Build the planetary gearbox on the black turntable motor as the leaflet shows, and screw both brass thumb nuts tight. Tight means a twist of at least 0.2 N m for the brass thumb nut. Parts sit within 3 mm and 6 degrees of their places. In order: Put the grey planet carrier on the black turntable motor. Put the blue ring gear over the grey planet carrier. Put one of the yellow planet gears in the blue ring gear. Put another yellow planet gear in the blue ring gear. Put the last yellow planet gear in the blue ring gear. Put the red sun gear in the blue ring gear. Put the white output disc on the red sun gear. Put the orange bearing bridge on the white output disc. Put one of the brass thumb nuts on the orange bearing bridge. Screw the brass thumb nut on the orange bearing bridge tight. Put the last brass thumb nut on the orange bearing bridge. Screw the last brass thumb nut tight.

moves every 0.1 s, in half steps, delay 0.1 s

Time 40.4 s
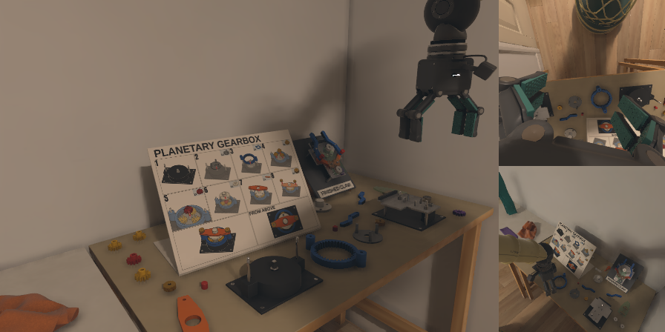C515 R592532420500600499403500474112e653396352

hold
B502500503
B506500512
B511500524
R496502502 B516501536
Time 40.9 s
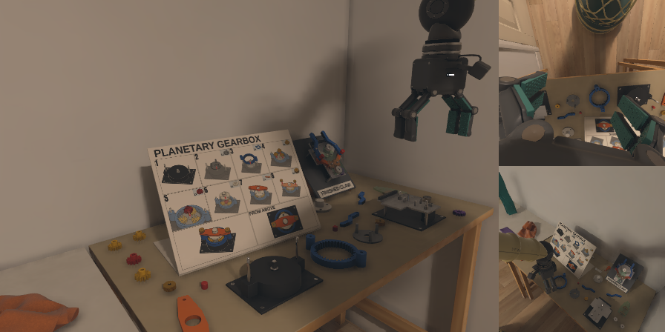C515 R588532420500600499404500472112e652396354

R496502500 B521501547
R496500500 B526501555
B529502563
B532502570
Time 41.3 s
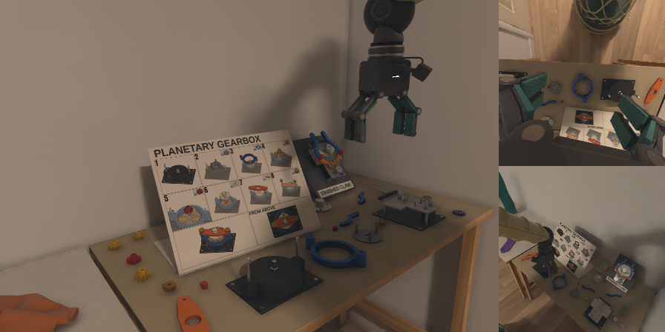C515 R561532423500600499410500457112e636396365

B534502572
R497500499 B535503575
B535503576
B534502572
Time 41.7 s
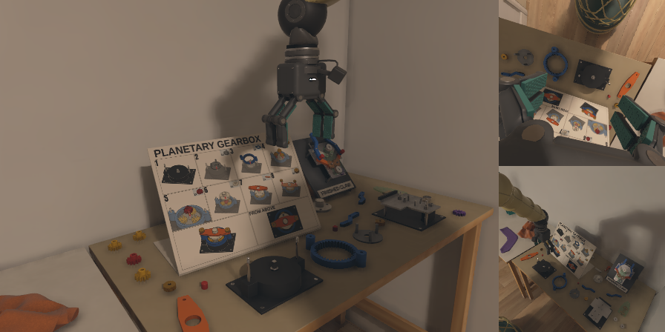C515 R516532417500600499424500435112e600396381

B533502568
B530502564
B526502556
B522501546
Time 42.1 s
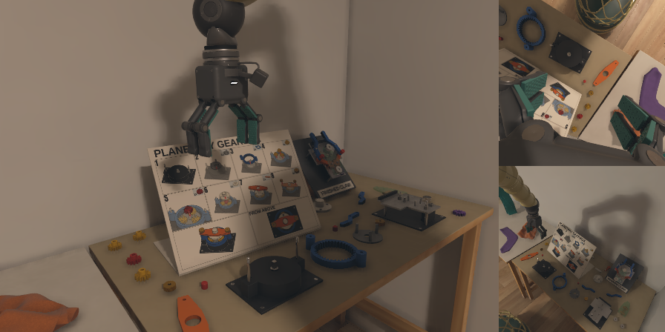C515 R487532406501600499436500423112e579396386

R504498498 B517501535
B511501525
R503498501 B506501513
R504498500
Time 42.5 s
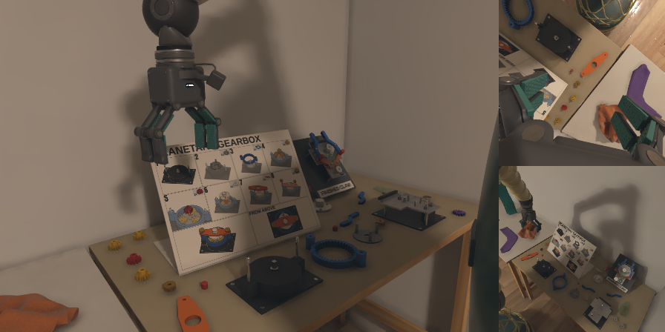C515 R472532398501600499444500417112e563396387

hold
hold
R498500501
hold
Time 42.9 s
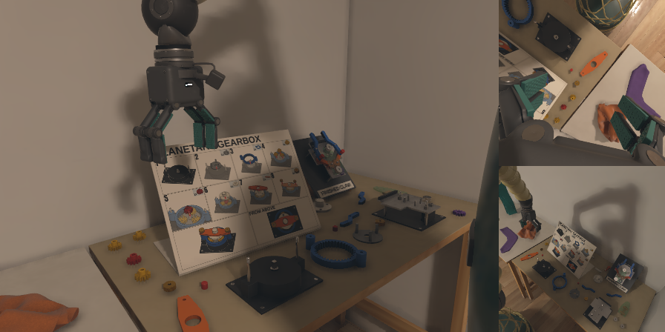C515 R472532399501600499444500417112e562396388

hold
R503500501500500500478 B500500500
R511506506500498500500
R525516515501494502500
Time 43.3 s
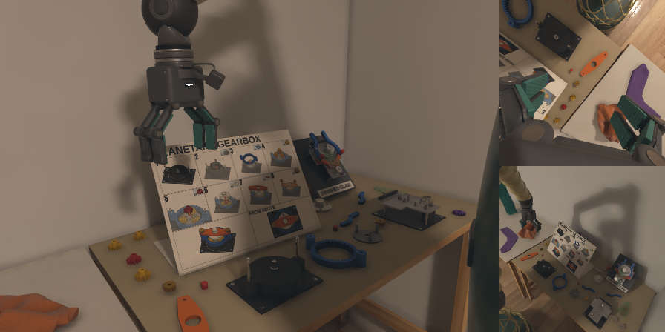C515 R473533399501600499445500417094e563396388

R547528531501490502517
R568538544500488500500
R580544549500486500496
R581548553502484499500
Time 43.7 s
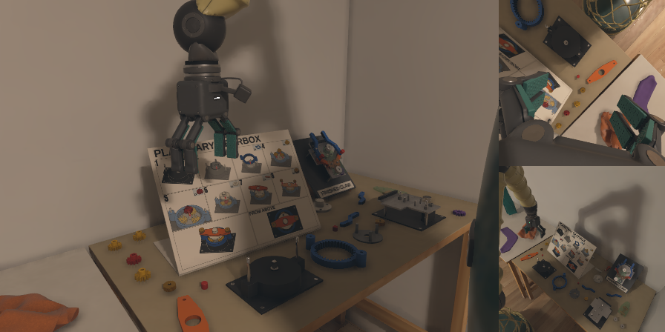C515 R484539406500600499451499413111e567395393

R583548552502484499500
R583548552502484499500
R584546554502484499500
R582546555502484499500e530512552
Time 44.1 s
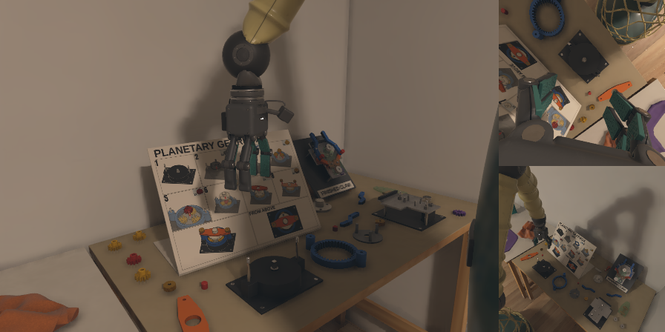C515 R503550418500600500462500407090e574396404

R581548553502484499500e531514554
R583548552500484500500e526514547
R583548552501484497500e524514542
R583546552501486497500e521516541
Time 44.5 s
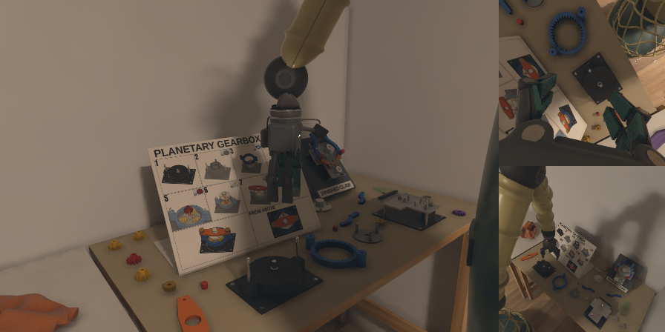C515 R524562431500600499476499403090e583400419

R582546555502486499500e523518540
R584548554502484499500
R584548554502484499500
R584546554502484499500
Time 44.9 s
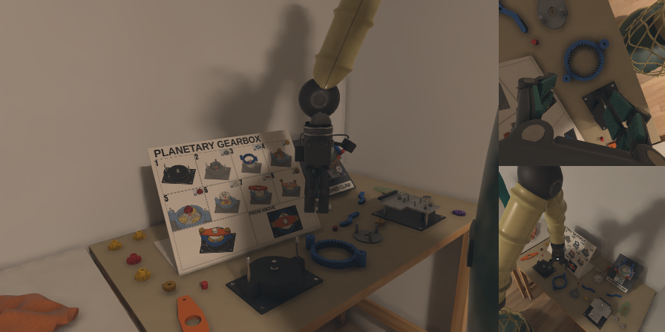C515 R540572441499600499486499401090e588404427

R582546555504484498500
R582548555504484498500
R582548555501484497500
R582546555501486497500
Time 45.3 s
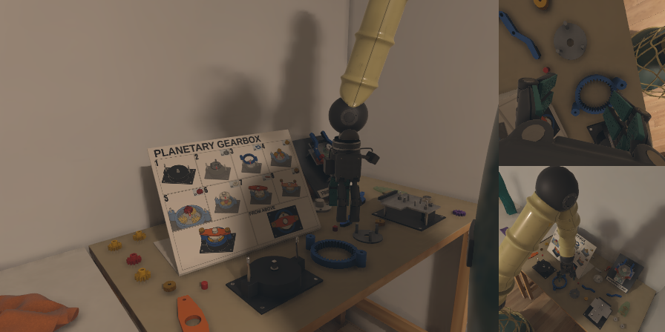C515 R559582452499600499499499400090e594410437

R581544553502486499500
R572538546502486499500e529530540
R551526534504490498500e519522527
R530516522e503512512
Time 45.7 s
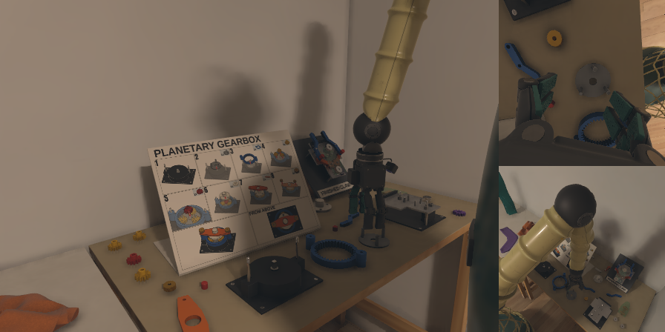C515 R576592463499600499510499401090e605418449

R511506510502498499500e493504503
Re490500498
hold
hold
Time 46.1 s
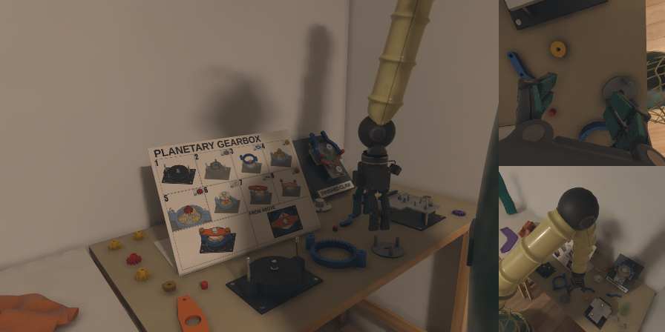C515 R578593464499600500511500401090e605419450

R502498490
R506498475502498499500
R511496456502494499500
R515494436499490498500
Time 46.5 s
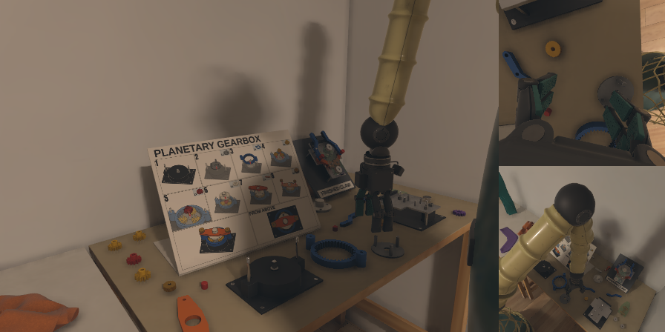C515 R579593461500600500512500401090e600418448

R517494431500490500500
R517496437500492500500
R508498459499494498500
R502500481498496501500
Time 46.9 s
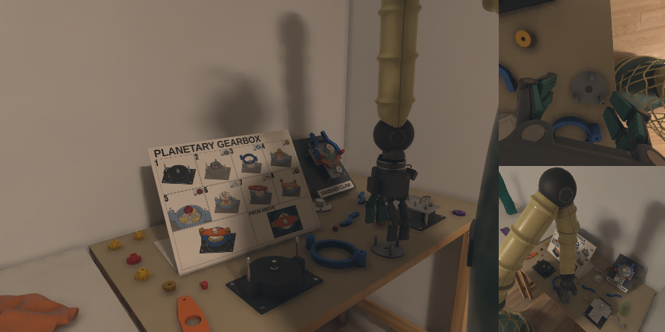C515 R582592447501600501519500402090e581414438

hold
hold
hold
R499498498
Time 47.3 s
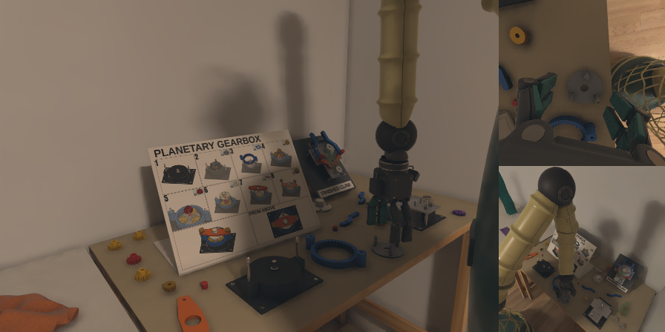C515 R582592446500600500520500402090e579414438

hold
hold
R499506498499500498496
R500516496
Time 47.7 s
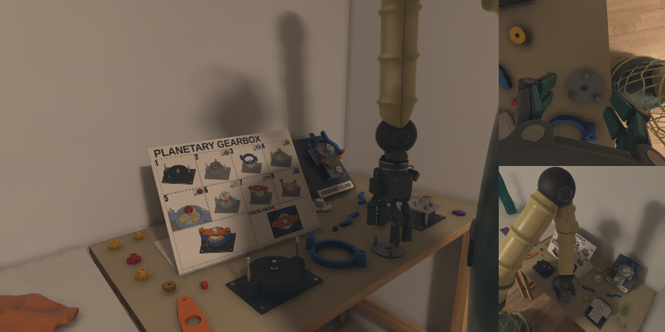C515 R582592446500600500520500402090e580414438

R501528493500498500500
R501536493
R500534496
R501528497
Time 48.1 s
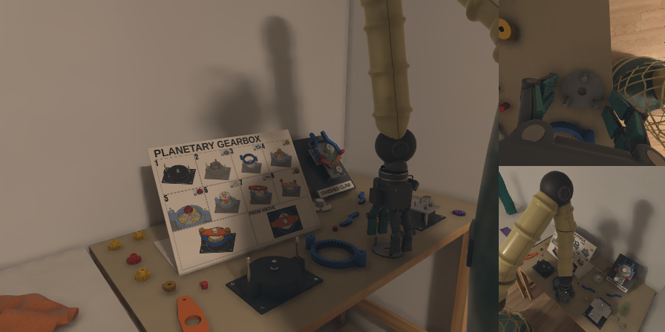C515 R583599444501600499521499402086e567421439

R502518499
R500508500
R499502498
hold
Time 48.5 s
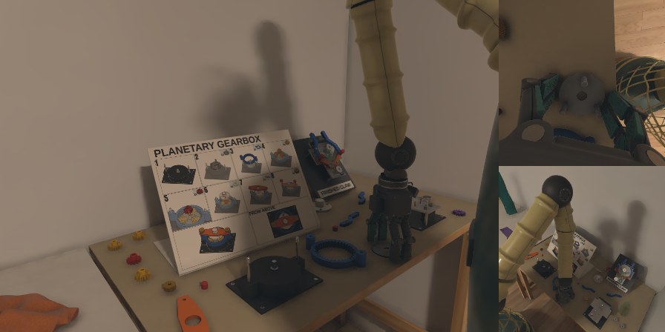C515 R583602444500600500521499402086e559426440

hold
R500500500500498500460
R500500500500498500460
R500500500500500500460
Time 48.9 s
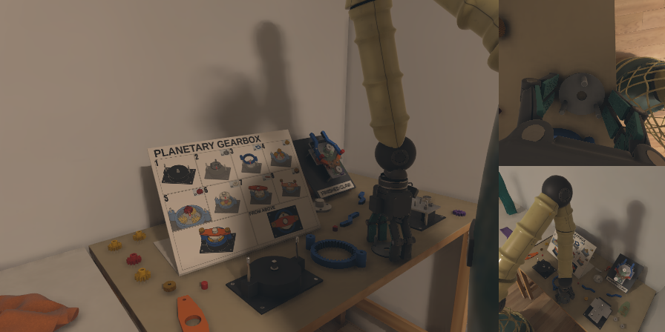C515 R583602444500600500522499402083e559427440

R499500498500500500460
R499498498500500500490
R500498500500500500490
R500500500500500500490
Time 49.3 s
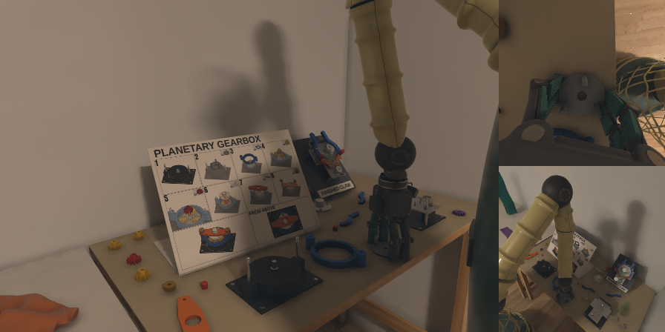C515 R583602444500600499521499402074e559426440

hold
hold
hold
hold
R500486500
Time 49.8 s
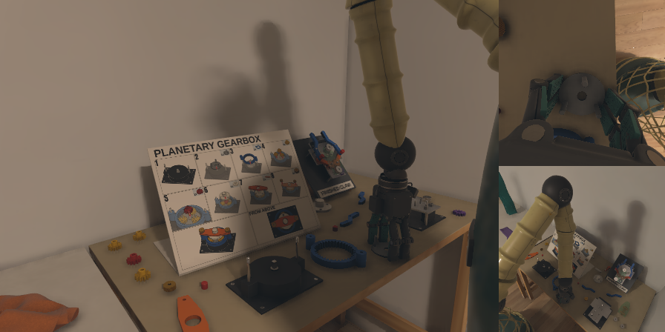C515 R583602444500600499522499402074e559426440

R499470503e530468484
R495456509e566450485
R489448518502502499500e630438500
R480444523
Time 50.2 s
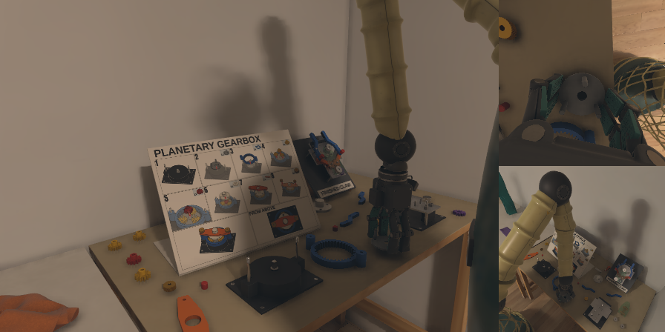C515 R582597445500600499522499402074e567420438

R465444514500504500500
R445446499500506500500
R427454480500506500500e551478486
R421458466500506500500
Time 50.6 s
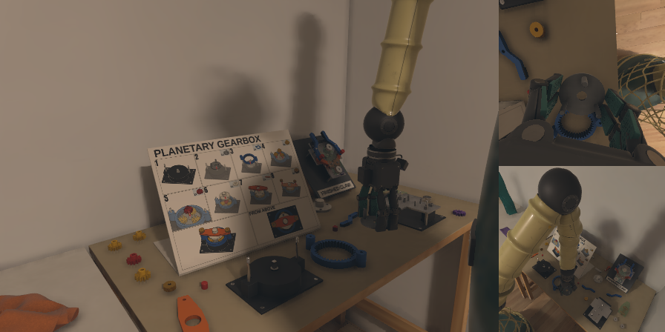C515 R574585448500600500519500402074e598409437

R421462457498508501500
R419462449499510503500
R420464444499510503500
R424468440498508501500
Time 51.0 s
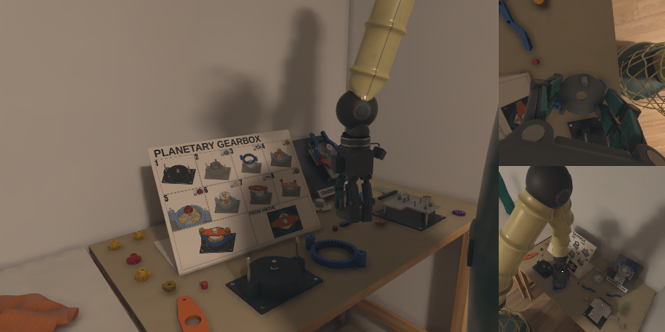C515 R557576440501600500513500401074e596404430

R432476437498508501500
R434484442499510503500e460492470
R427490452499508503500e459500482
R420498460498508501500
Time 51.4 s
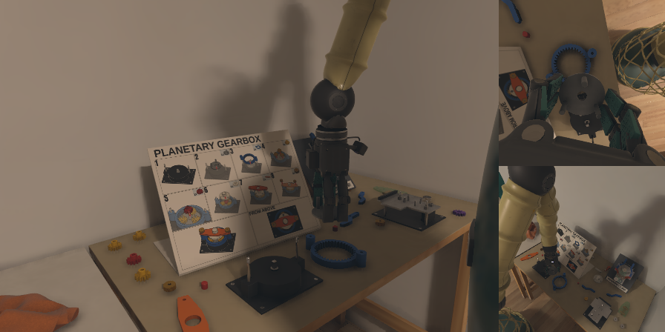C515 R539570426501600501505501400074e584401420

R414508460498510501500
R413520458498510501500
R418532460499508503500
R436546470499506503500
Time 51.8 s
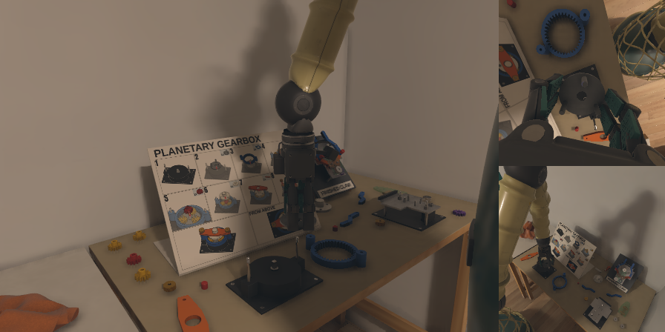C515 R523571418501600500499501400074e571403416

R461560483499504503500
R479560492
R492544497
R500524500
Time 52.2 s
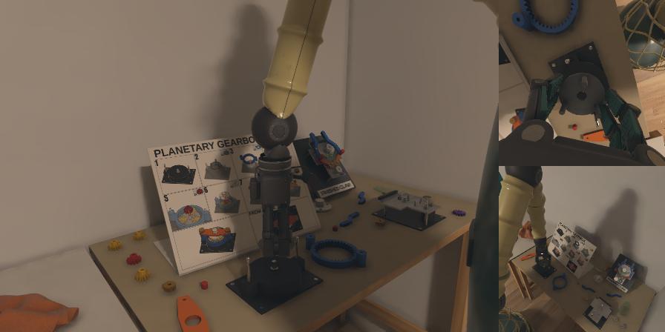C515 R513583414501600500495500400074e552411413

R502510499
hold
hold
hold
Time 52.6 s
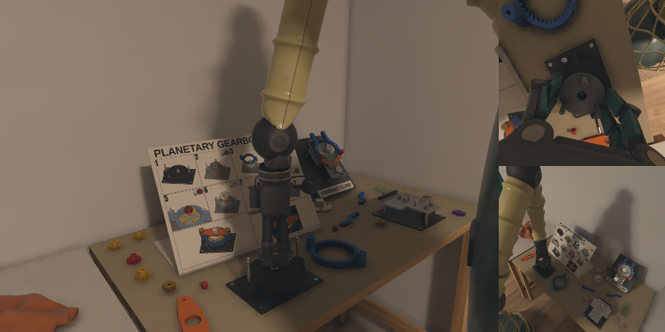C515 R513586414500600500495500400074e548413413

R498500496
R495504494499500498500
R496508495
R499510498
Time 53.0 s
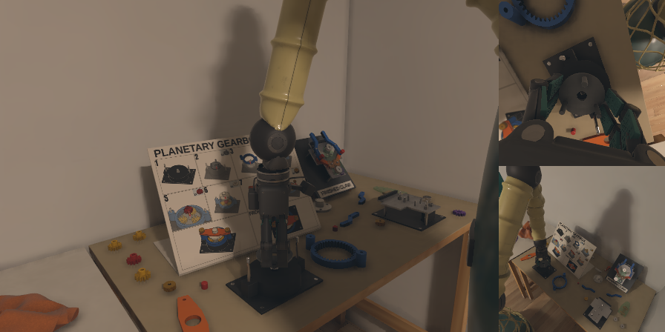C515 R512587413501600500495500400074e548414413

R502510499
R502510499
R500510500
R498512501
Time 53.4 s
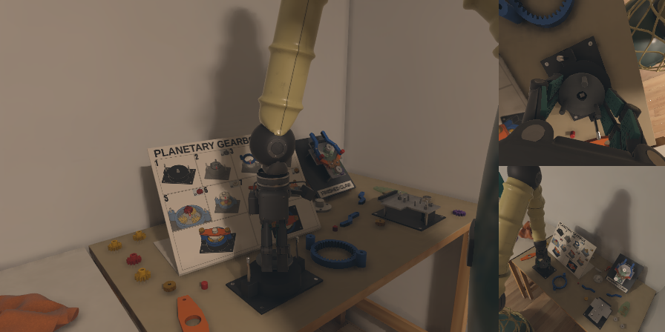C515 R512589413501600500496500400074e545415413

R500510500
R501510497
R501510497
R500512500
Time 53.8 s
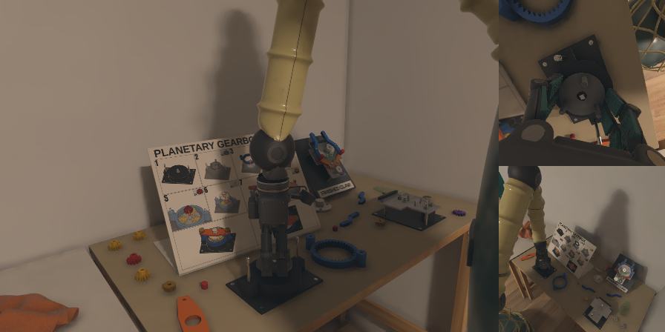C515 R512592413501600500495500400074e543417412

R500512500
R500510500
R500508500
R500508500
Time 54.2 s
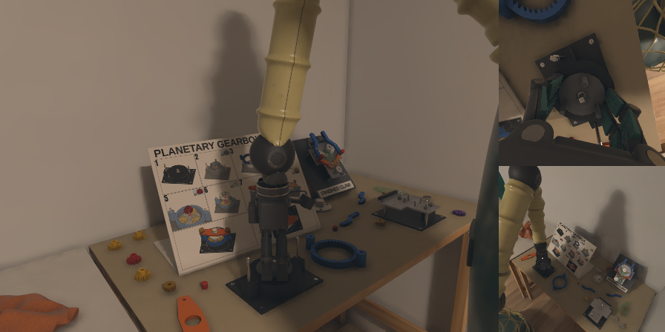C515 R512594413501600500495500400074e540419412

hold
R500500500
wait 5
R500500500500500500514
R500500500500500500508
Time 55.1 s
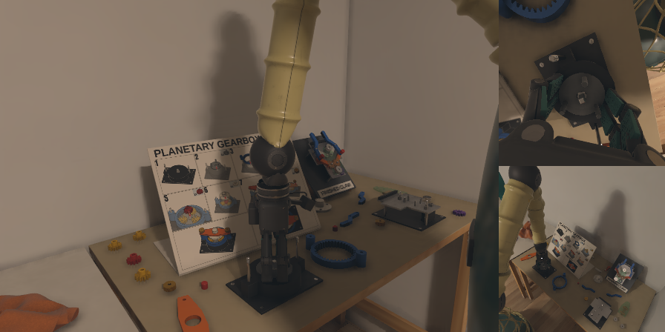C515 R512594413501600499495500400074e540419412

hold
R500500500
hold
hold
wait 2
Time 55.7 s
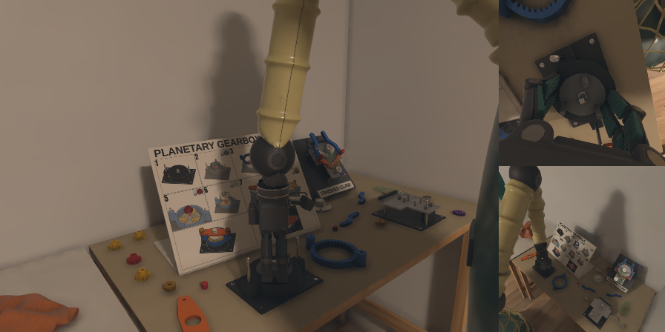C515 R512594413501600499495500400082e540419412

R500484500
R500464500501500502500
R502436499
R504416505500502500460
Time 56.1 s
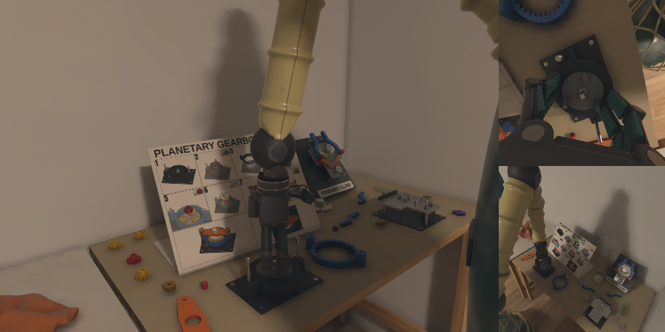C515 R512589413500600500495500400082e543416412

R513418523500510500460
R525432541500520500460
R538450560499530498476
R546468571499536498500
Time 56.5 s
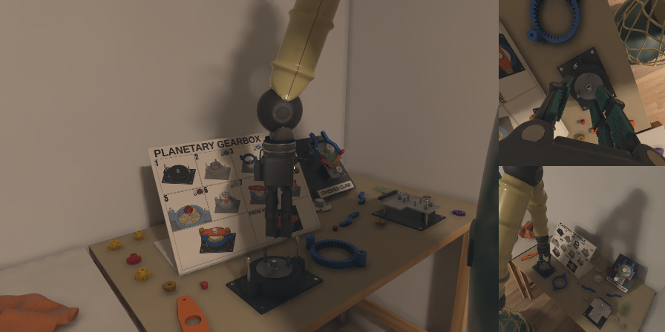C515 R518571421500600500481500402040e568404416

R547492575500538500500
R547514575500538500500
R546542571502536499500e494524536
R544564568502534499500e469538543
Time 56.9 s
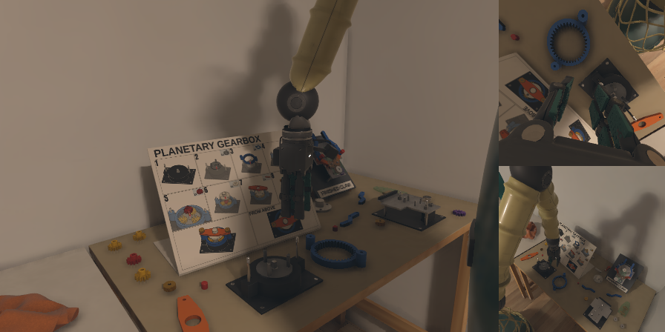C515 R527572436499600499457499410040e575404421

R540572563502532499500
R535566557502528499500
R526548539502520499500
R517528523502512499500
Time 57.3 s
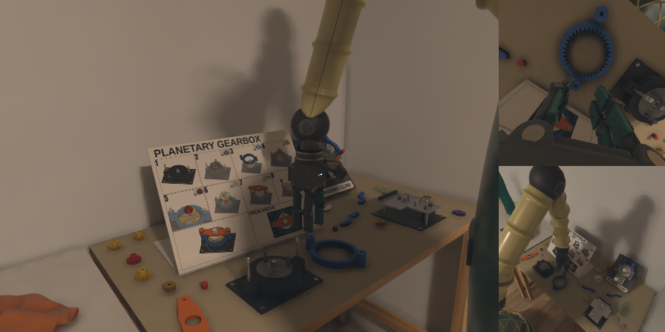C515 R536587448500600499438500421040e569413431

R507512510
hold
hold
hold
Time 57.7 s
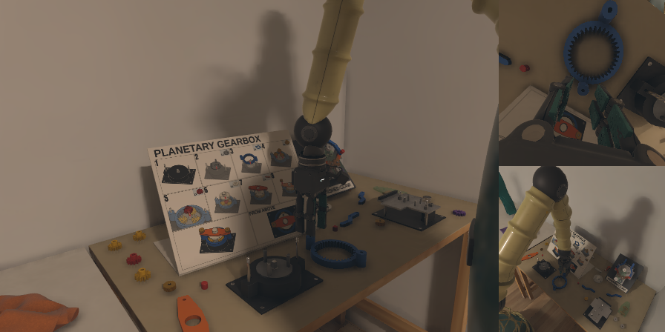C515 R537589450500600500435500424040e567416434

R499508498500500500492
R499520498
R499528498
R501532497
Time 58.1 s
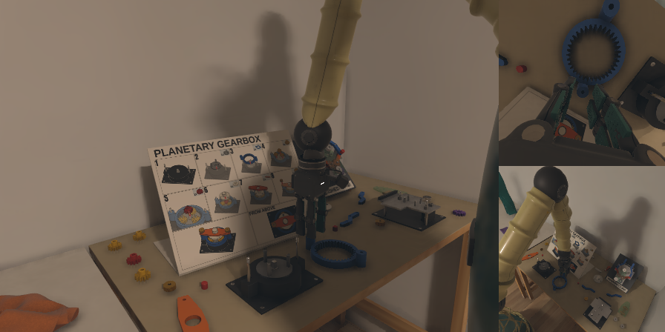C515 R537592450500600500435500424032e565418434

R499524498
R500512500
hold
hold
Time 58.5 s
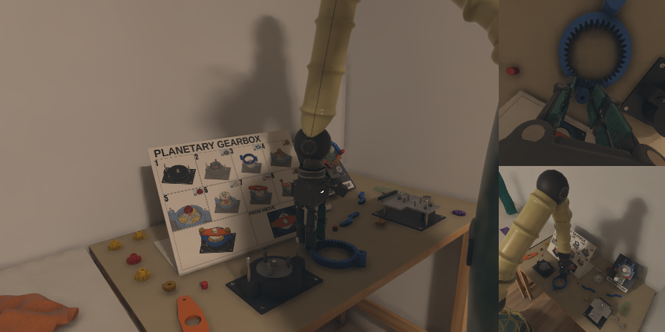C515 R537597450501600500435500424032e560421436

R499500498500500500468
hold
hold
R500498500
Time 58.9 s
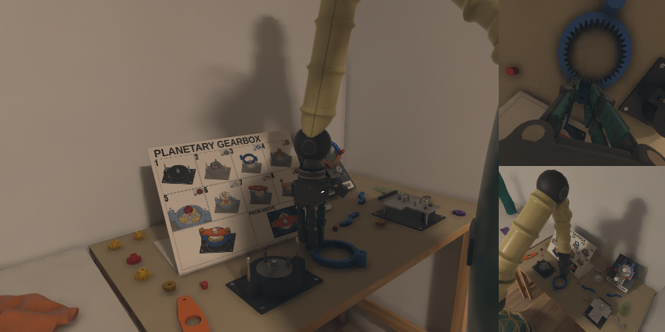C515 R537597450500600500435500424020e560422436

hold
hold
R500484500
R499466498
R498436495500498500500
